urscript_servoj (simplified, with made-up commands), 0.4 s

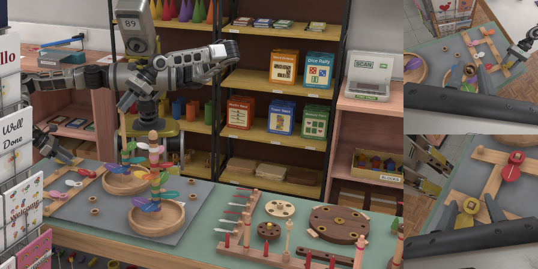R joints 78 83 -101 102 -45 68 -101, 336 -286 906, -13 73 -67, 98 19 3, 52. L joints 129 31 -107 103 -66 42 14, 467 -29 1188, 38 -62 -69, -85 -53 0, 26. Torso joints 414. Base. Camera 2018 258 1800, -91 0 -42, 0 100 0
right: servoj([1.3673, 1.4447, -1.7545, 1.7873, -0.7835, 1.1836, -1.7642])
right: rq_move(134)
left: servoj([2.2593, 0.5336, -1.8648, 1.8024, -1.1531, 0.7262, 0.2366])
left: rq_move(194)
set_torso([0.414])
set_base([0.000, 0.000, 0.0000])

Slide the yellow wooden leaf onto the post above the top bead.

right: servoj([1.3481, 1.4323, -1.7611, 1.7682, -0.7737, 1.1730, -1.7896])
right: rq_move(255)
left: servoj([2.2265, 0.5353, -1.9177, 1.8562, -1.2359, 0.6503, 0.2882])
left: rq_move(217)
